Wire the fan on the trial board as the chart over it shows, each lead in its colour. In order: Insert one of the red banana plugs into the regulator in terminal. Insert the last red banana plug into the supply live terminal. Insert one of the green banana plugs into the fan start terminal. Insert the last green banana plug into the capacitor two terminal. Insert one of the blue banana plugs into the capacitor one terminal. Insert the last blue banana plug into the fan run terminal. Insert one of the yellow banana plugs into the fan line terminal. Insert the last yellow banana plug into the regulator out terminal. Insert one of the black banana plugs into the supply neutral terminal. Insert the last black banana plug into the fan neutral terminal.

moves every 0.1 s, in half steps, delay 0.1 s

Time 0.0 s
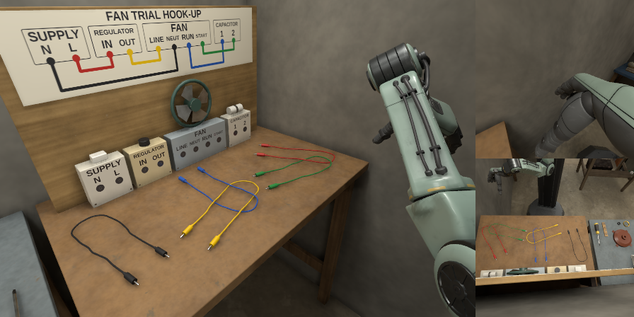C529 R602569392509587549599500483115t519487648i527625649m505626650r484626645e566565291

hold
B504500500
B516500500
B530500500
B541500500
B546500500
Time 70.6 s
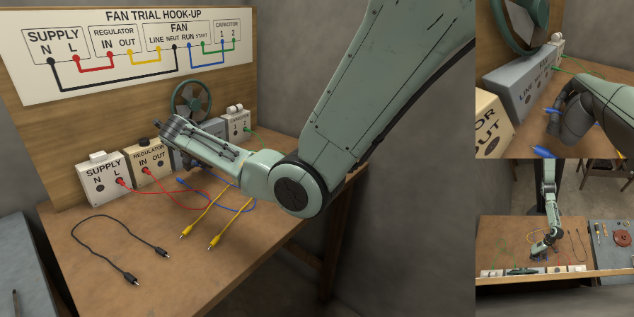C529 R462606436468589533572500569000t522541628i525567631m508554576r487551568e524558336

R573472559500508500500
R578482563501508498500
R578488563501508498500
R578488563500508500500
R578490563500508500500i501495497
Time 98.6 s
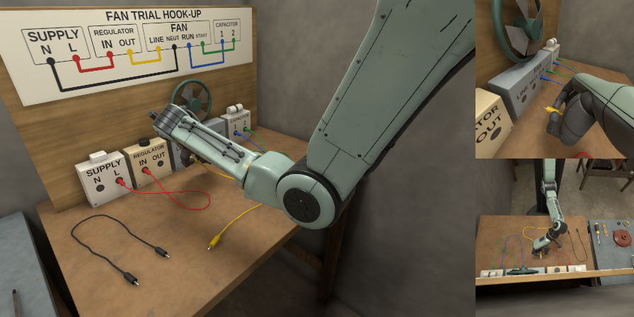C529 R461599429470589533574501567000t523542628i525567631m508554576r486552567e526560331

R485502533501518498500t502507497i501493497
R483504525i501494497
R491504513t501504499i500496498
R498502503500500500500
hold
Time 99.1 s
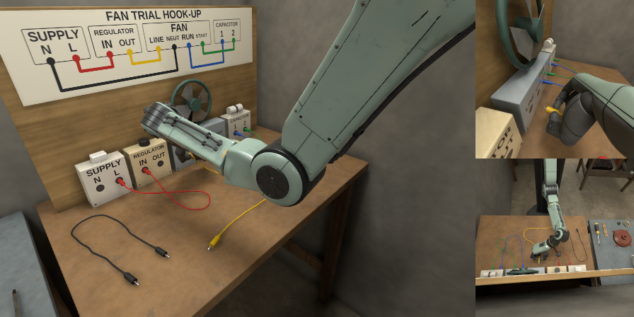C529 R458600436474589536581500558000t523541629i525567631m508554576r486552567e517555339

Rt501505498
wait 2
R491502510498498499500
R480506518498494499500
R484510516498496499500
R494516506i501495498
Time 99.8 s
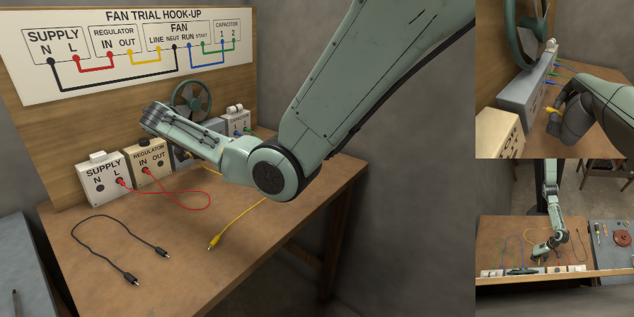C529 R456601438474590535580500560000t523541629i525567631m508554576r486552567e515553341

R498512503
R499506502
R498502503
hold
R495500504
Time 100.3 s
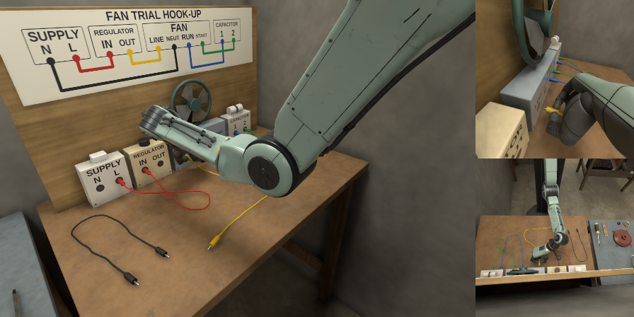C529 R455603439474590535580500560000t523541629i525567631m508554576r486552567e514552343

R495500504
R495500504
R497500505
R497498505
R498498503
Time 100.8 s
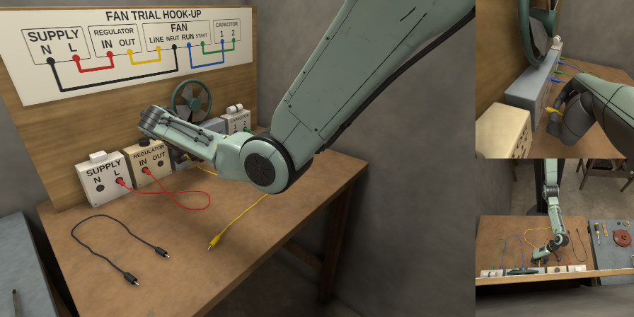C529 R454604440474590535580500560000t523541629i525567631m508554576r486552567e512551344

hold
hold
R497500505498498499500t501508496i501492495m500499502r500499501
R494498508495496497500t502513494i502488493
R492498512t503516492i503486491m500500501
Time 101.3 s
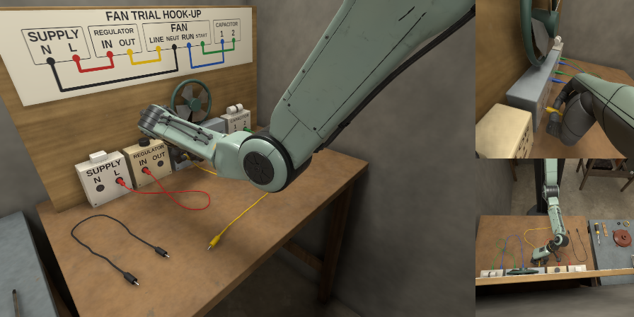C529 R453603441474590534580500560000t523541629i525567631m508554576r486552567e512551344

R488498514497500498500t504518491i504483490m500501499
R488498514497498498500t504521489i504481488r500501500
R488498514497496498500t505523487i505479486r500501499
R492500512497494498500t506526485i506476483
R495498511497492498500t506528482i506474480
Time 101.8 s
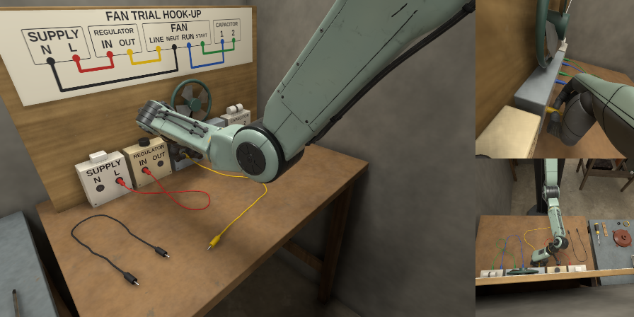C529 R452603443476592530578500562000t522542628i525567631m508554576r486552568e509548348

R493498510498494499500
Ri506474481
R493498510
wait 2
R499500504
R503500499t505522487i505480486
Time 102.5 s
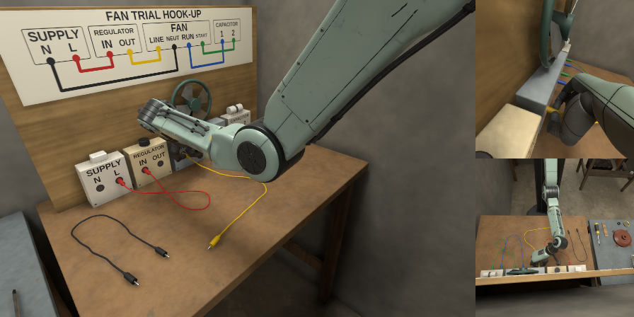C529 R452603443476593528576500565000t522542629i525566631m508554576r486552567e509548348

R504500498t501508496i501492496
R503500499498500499500t499500500i500501500
R503500499t499499500
Ri500501500
Rt500499499i500501499
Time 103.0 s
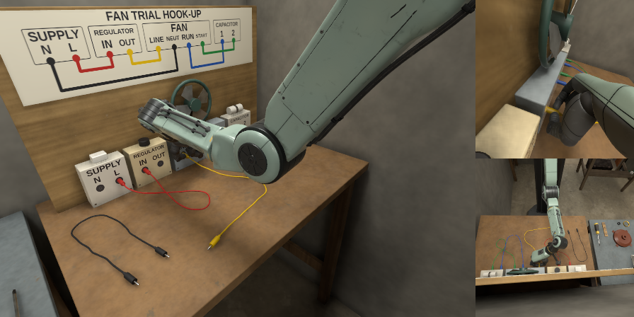C529 R452603443476593528576500565001t522541629i524568632m508554576r486552567e510549347

Rt500497499i500503499
Rt500493500i499509499m500499504r500499503
Rt500490501i498511500m500500507r501497507
Rt501494500i499508500m500500507r501497508
Rt501499500m500500507r500498508
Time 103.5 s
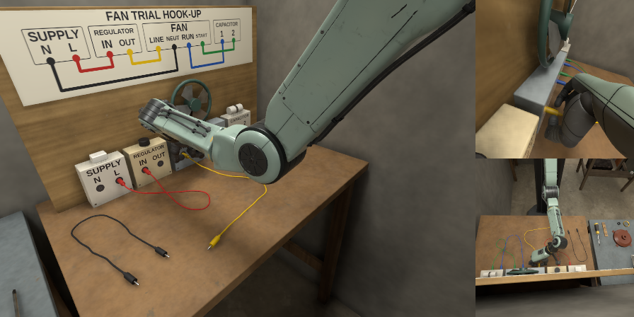C529 R452603443476593528576500565014t522532629i523577631m508554581r486550572e510549347

Rt500503500m500499506r500499505
Rm500499505r500500504
R500498500
Rt500498500i500502500
R503492495t500497500i499503500
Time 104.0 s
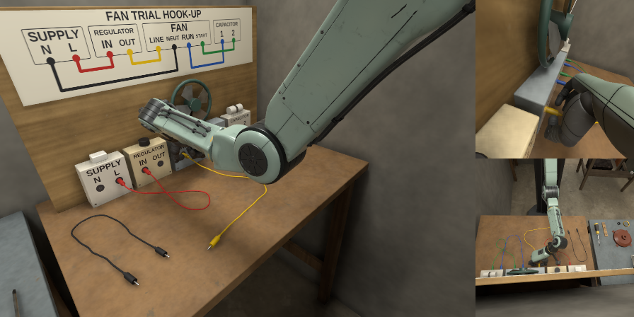C529 R452603443476593528576500565013t522534629i523579631m508553589r487548579e510549347

R511484488500498500500
R520474475500494500500i500501500
R527468463500486500500
R529476454500476500500
R527488453502468501500
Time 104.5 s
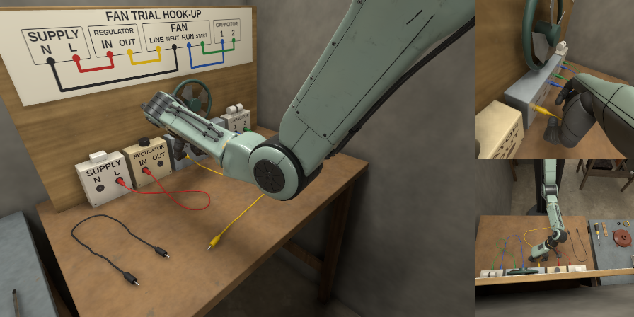C529 R457597436474593526570500571017t522531629i523582631m508553589r487548580e516554342

R523496455502464501500
R521500459500464500500
R519502457499464502500
R518504459499464502500
R518506459500464500500
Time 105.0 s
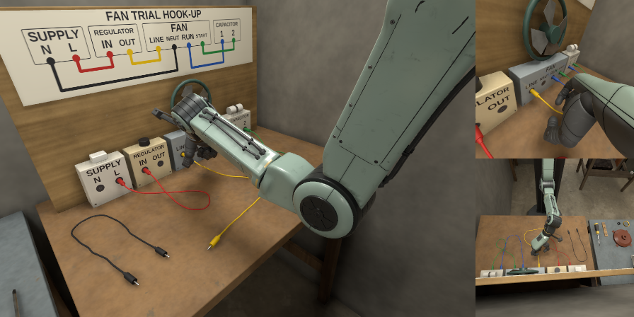C529 R463596423466593515542500591017t522531629i523582631m508553589r487548580e533562328

R517506461502464501500
R517504461501464503500
R517504461499466502500
R517506461499466502500
R516506462499464502500
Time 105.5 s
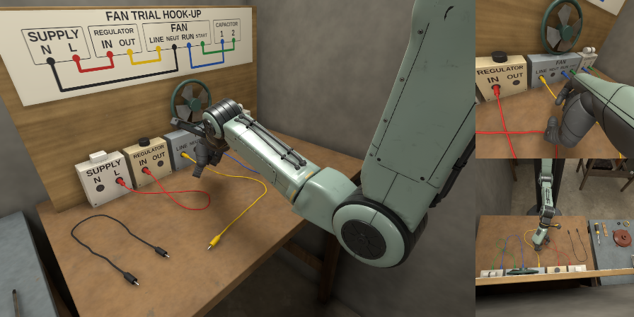C529 R467597412462592503509500600017t522531629i523582631m508553589r487548580e545564318

R516506462499464502500
R516506462500464500500
R516506462500464500500
R515506460499464502500
R514506461499464502500
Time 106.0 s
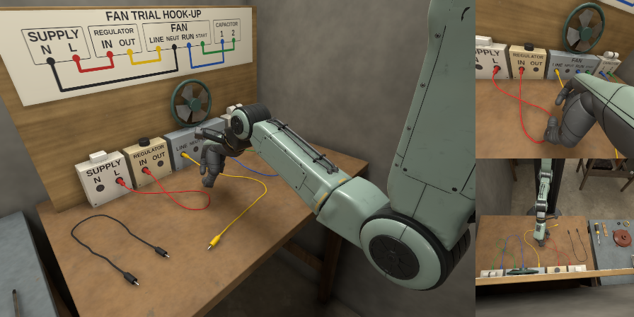C529 R472599401463592490475500597017t522531629i523582631m508553589r487548580e552565309

R516506462499464502500
R516506462499464502500
R514506461499464502500
R515506460498464499500
R517504461500464500500
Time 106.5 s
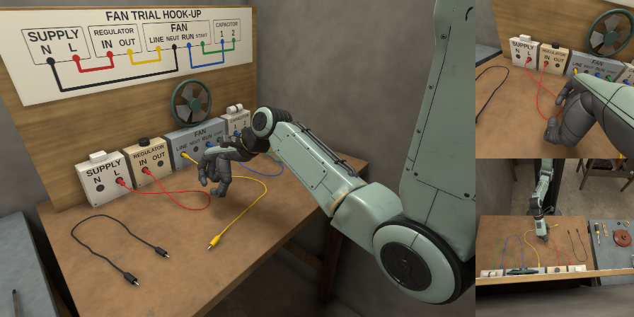C529 R476601389467592478443500582017t522531629i523582631m508553589r487548580e555565305

R514504461499464502500
R514506461497464501500
R516506462497464501500
R516506462498464499500
R515508460498464499500
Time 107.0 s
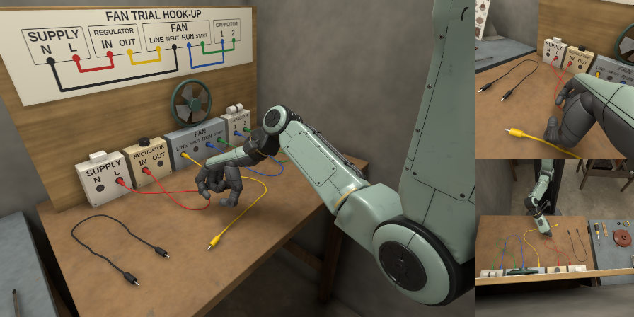C529 R481602378476592468419499558017t522531629i523582631m508553589r487548580e554564304

R515510460497466501500
R512510467498470499500
R510510475498476499500
R505514486498486499500
R502516494
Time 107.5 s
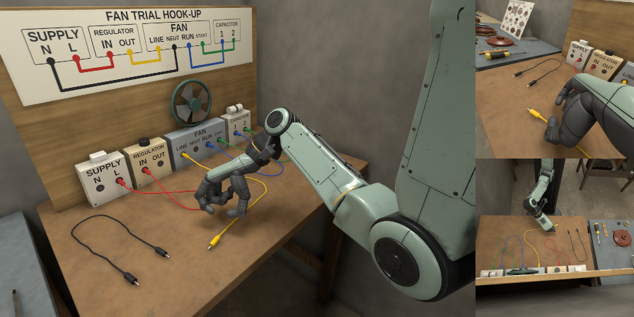C529 R484605368486591462406500534017t522531629i523582631m508553589r487548580e554565305

R501510498
hold
hold
R492512483500496500500
R486524464500494500500
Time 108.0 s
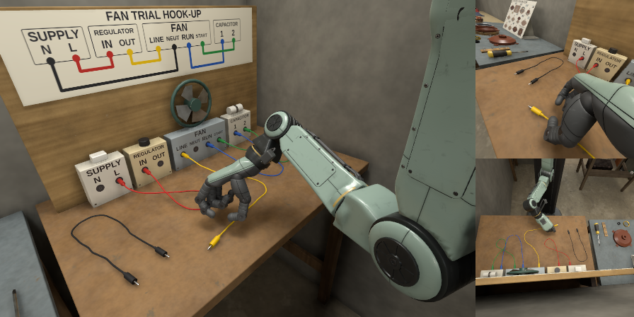C529 R484607368487591462405500533017t522531629i523582631m508553589r487548580e554565305

R484524456500494500500
R486518459500494500500
R492520473501496503500
R497524491501498503500
R498522499
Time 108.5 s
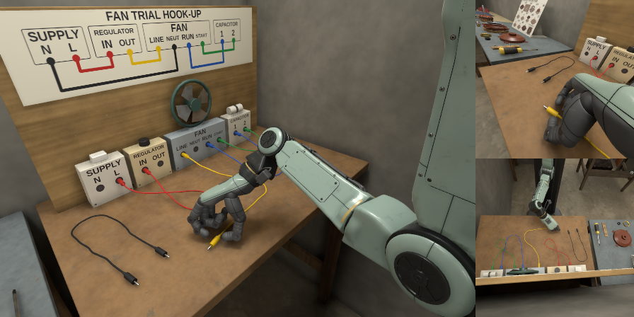C529 R481613358489591461404500527017t522531629i523582631m508553589r487548580e557564300

R500514500
R500506500
hold
Rt500502500i500498500
Rt499505500i500495500
hold
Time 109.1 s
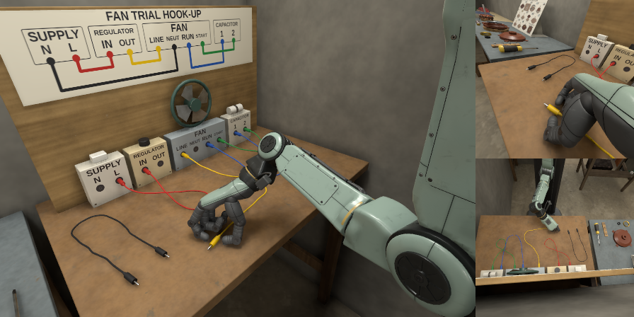C529 R481616358489591461404500527017t523531629i523581630m508553589r487548580e557564300

Rt499504500i500495500
Ri500495500
R500504500i501495500
Rt500502500i501495500
Rt499503500i500495500
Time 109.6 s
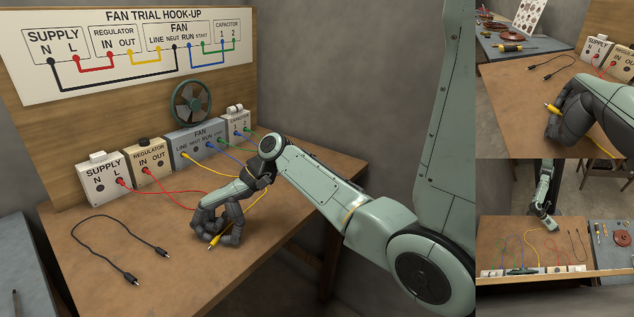C529 R481616358489591461404500527008t523536628i524573630m508553589r487548580e557564300

Rt499504500i500495500
Rt499504501i500495501
Ri500495500
Rt500501500i501499499
Rt500504498i501496497m500500497r500500497
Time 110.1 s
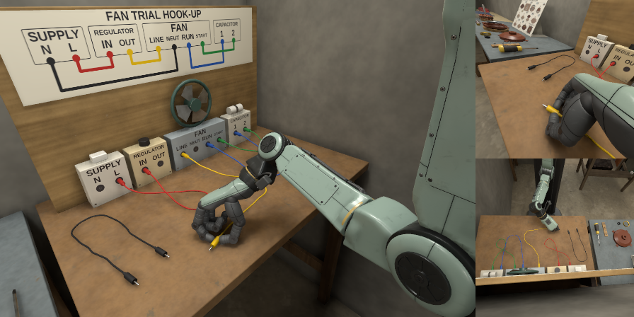C529 R481615358488591461404500527002t523539629i524568631m508553589r487548580e557564300

Rt501507496i502493495m500500496r500500496
Rt500508497
Rt500509497i501491496m500500496r500500497
Rm500500496r500500497
Rm500500496r500500497
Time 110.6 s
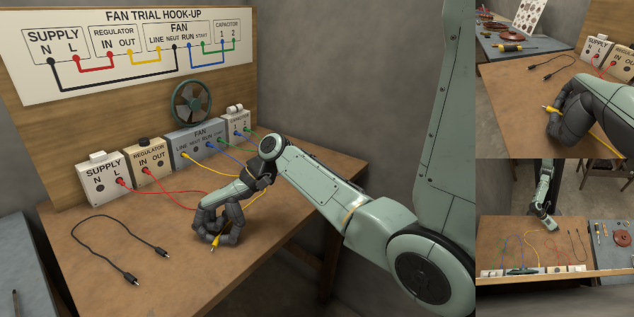C529 R481616358489591461404500527000t523541627i525566630m508553585r487549575e557564300

Rm500500496r500501497
R500502500m500500496r500501497
R500496500
R499486502t502508497m500501497r500501497
R497472505498506499500t502507498i501493496r500501497
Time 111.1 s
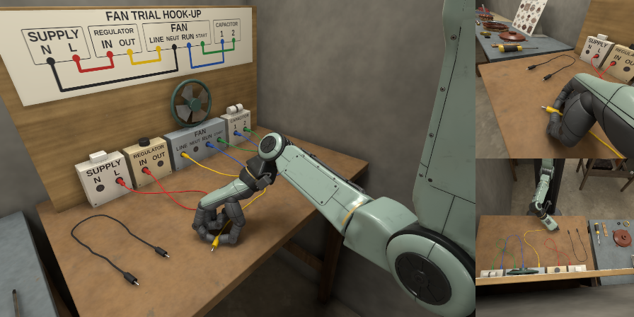C529 R481615358489591461404500527000t522541627i525566630m508553578r487550571e557564300

R494462513498514499500t502504499i501496498m500501498
R488466521498522499500t502503499r500501498
R484476528499530497500
R483484532499536497500r500501500
R483488532500536500500t501504499
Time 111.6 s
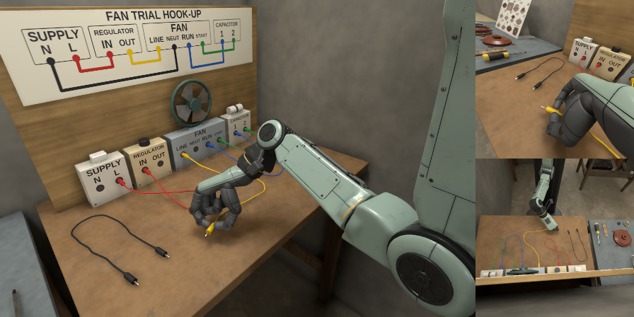C529 R478607363484591462410502543001t523540628i525566631m508554576r487551567e557564300

R482492531500536500500t501505498i501495497
R482494531499536497500t501506498i501494497
R482494531499536497500t501507497i501493496
R482494531500536500500t501508497
R483494529500536500500t501509496i501492495
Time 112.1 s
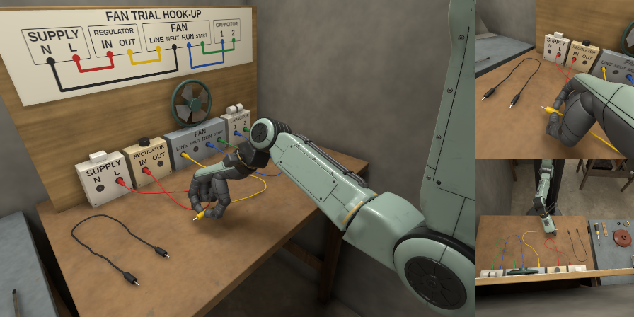C529 R473605372473591469430504571001t523540628i525566630m508554576r487552568e559564299

R483494529498536499500t502509496
R483496529498536499500t502510496i502491495
R483496529498536499500
R482496531498536499500
R482496531498534499500
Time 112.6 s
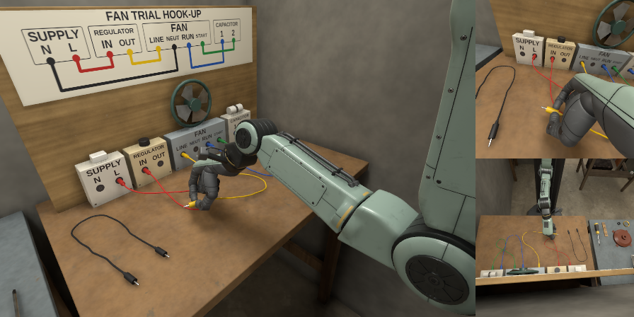C529 R467603381464591479461506592000t522541628i525566630m508554576r487552568e558564303

R483496529498534499500
R481496528498536499500
R480494530500536500500
R483496529500536500500
R482496531498536499500
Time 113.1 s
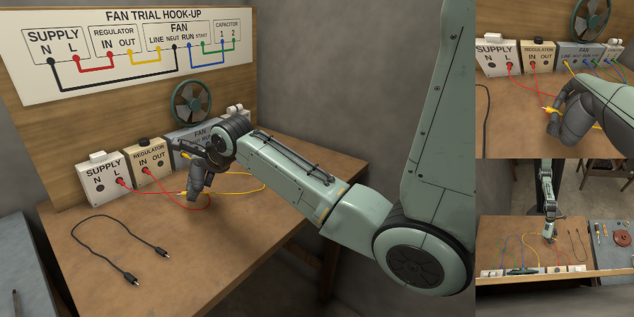C529 R462602389459591489491508599000t522541628i525566630m508554576r487552568e554565308

R482496531497536501500
R480496530497536501500
R480496530498536499500
R480494530498536499500
R480494530497534501500
